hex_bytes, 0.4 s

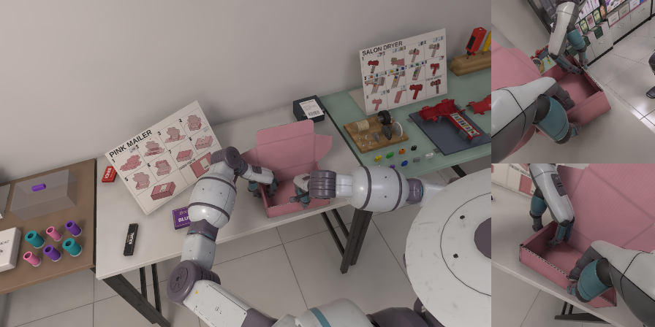R 98 1113 721, 0 100 -8, -23 8 97, 0, tips 21 46 153, 29 63 154, 6 63 154. L -51 1131 781, 0 100 -1, -98 0 -19, 20, tips 22 -41 151, 30 -81 155, 6 -81 154. Base. Camera 2029, -8 77 64, 99 11 0

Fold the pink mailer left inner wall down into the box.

800800800800800800FF28008008008008008008008008008047FC7B8800800800F858017B97EC8028307F07FC8257FA800800800
